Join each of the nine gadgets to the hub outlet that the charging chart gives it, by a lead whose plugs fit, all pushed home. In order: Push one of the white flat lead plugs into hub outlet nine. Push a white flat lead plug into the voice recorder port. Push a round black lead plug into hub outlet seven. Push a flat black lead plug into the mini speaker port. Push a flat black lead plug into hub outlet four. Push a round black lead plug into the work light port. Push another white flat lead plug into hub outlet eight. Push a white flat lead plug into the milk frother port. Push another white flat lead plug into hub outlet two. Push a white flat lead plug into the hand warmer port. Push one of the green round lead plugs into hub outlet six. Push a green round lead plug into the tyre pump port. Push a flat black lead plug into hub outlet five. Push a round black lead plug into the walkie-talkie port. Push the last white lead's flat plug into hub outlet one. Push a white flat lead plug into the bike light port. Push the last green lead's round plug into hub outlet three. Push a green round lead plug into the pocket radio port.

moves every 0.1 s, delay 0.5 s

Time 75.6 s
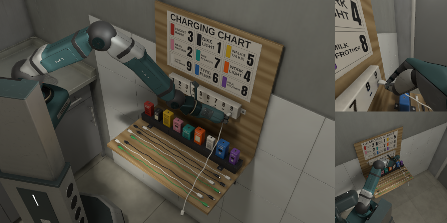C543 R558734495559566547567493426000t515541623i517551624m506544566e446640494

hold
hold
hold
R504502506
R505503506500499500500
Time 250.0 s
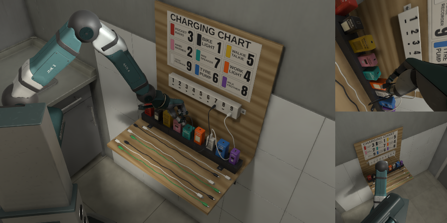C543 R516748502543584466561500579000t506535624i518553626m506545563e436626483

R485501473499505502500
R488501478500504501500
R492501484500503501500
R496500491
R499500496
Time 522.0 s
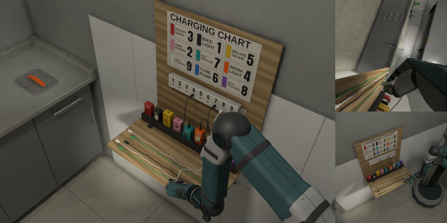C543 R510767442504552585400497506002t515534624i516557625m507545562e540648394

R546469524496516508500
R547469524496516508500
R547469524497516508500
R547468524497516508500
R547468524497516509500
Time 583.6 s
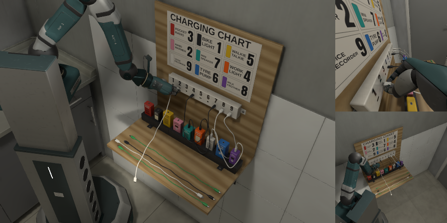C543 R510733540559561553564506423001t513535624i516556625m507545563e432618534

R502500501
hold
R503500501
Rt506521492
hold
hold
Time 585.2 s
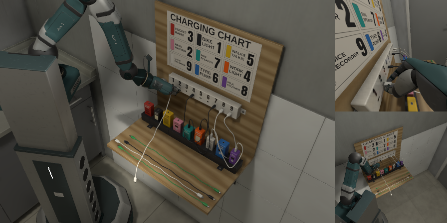C543 R510733540558561554564506424000t514536623i516557625m507545563e432618534

hold
hold
hold
hold
R503501502
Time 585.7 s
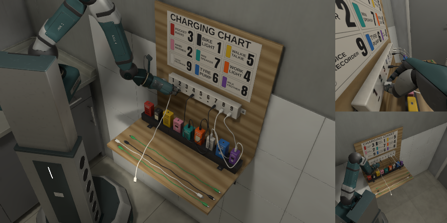C543 R510733540558561554564506424000t514536623i516557625m507545563e432618534

hold
Rt508534483i507467481
Rt509535482i508466480
R504500503
hold
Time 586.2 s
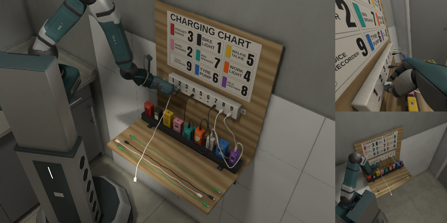C543 R510733540558561554564506424000t514536623i516557625m507545563e432618534

R505501503
hold
hold
R505500503
hold
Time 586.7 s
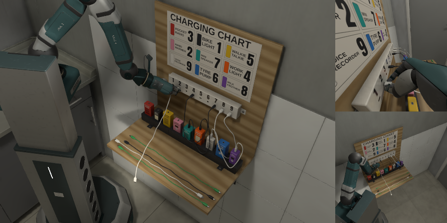C543 R510733540558561554564506424000t513537623i516557625m507545563e432618534

hold
hold
hold
R504501502
R503501502
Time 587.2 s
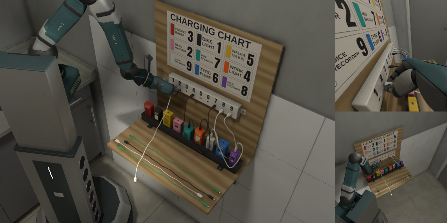C543 R510733540558561554564506424000t513537623i516557625m507545563e432618534

R503501500
R503501499
R503501499
hold
hold
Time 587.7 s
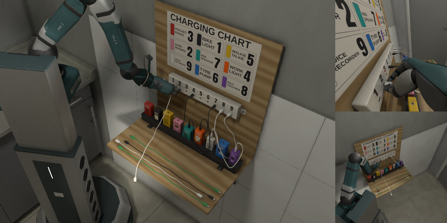C543 R510733540558561554564506424000t513537623i516557625m507545563e432618534

R503500500
Rt505519493i503482492
Rt501500500i500499500
Rt500498500i500502500
Rt501496500i500504500
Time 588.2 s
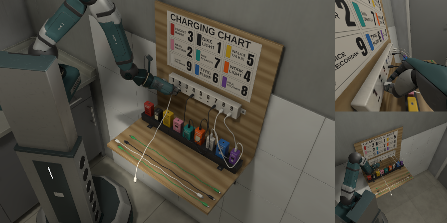C543 R510733540558561554564506424000t514536623i516556625m507545563e432619534

Ri500504500
Rt501498500
hold
hold
hold
hold
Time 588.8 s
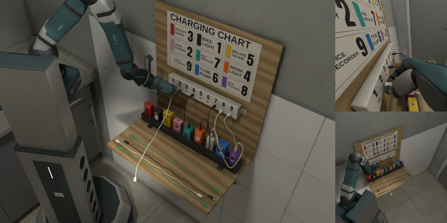C543 R511733540558561554564506424005t513532624i516558625m507545563e432619534

R498500499
R496500497
R494499495499501500500m500500502
R493499494t501500500i500501500m500497504
R492500494499501500500i499501500m500500505
R493500493499501500500m500500504
R495499495m500500503
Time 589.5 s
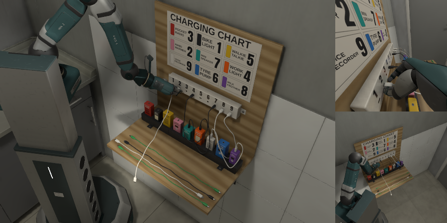C543 R511733540558561553564506423008t514530624i516562626m507545563e432619534

Rm500501504
R499500499
Rm500501503
hold
Rm499500502
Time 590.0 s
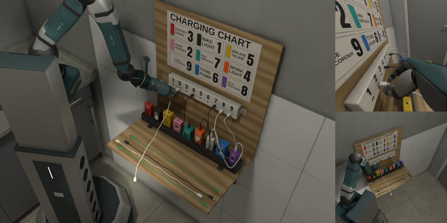C543 R507733537559562552563505422008t514530624i515563626m507544568e431618532

hold
Rm500499501
Rm500499501
Rt501503501i501494500
R500501501
R500502501t501504500i501494500
Rt500505500
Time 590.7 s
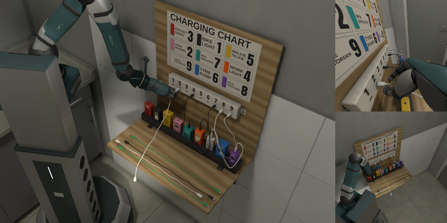C543 R507733536559562551563504422008t515530624i515563626m506544574e431617532

Rt500504499i500496499
Rt501511497i502489496m500500498
Rt500503499i500496499m501500500
R501500500t500507498i501493498m500500498
R501500501t501510497i502489496m500500497
R502500501i502490496
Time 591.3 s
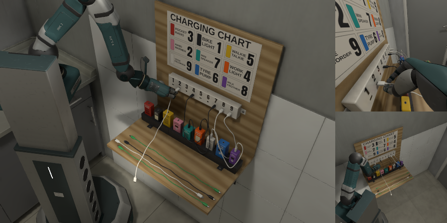C543 R507734536559562551563504422000t515535624i516556626m506543574e431618532

Rt500508497i501492497m500500497
Rt500505498i501495498m500500497
R501500501t500504499i501496499m500500497
Rt500503499i501497499m500500497
Rt500504499i500496499
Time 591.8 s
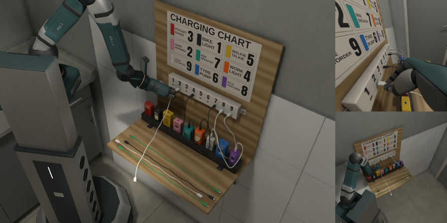C543 R507734536559562551563505422000t516538624i517552625m506544571e431618532

Rt500503499
R502499501t500507498i501493497m500500501
R502498502t501513496i502487495m500501500
R502498503t502515494i503485493m500501498
R503499503500499500500
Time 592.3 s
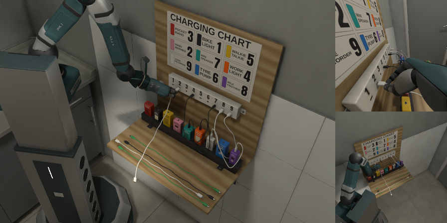C543 R507734536559562551563505422000t516538624i517553625m506544567e431618532

R503500503t501513495m500500497
hold
Ri501486494
hold
Rm500501500
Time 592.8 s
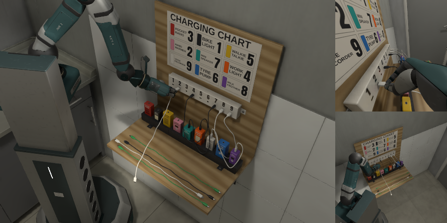C543 R507733537559562552563505423000t516541623i517551624m506545565e431618533

hold
hold
hold
hold
R505502502
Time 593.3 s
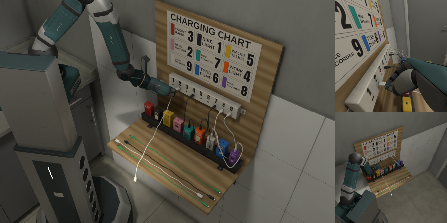C543 R507733537559562552563505423000t516541623i517551624m506544563e431617533

R506503502
R506502503
hold
R506500503
hold
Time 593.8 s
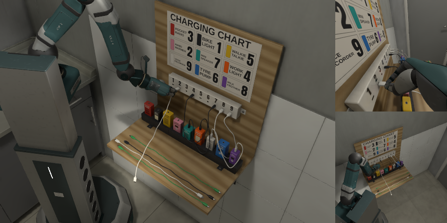C543 R507733537559562552563505423000t516541623i517551624m506545563e431617533

hold
hold
hold
hold
hold
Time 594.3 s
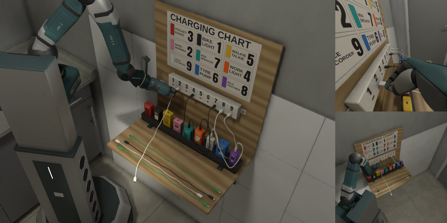C543 R508733538559562552564505423000t516541623i517551624m506545563e431618533

hold
R505501503
hold
hold
R505500502
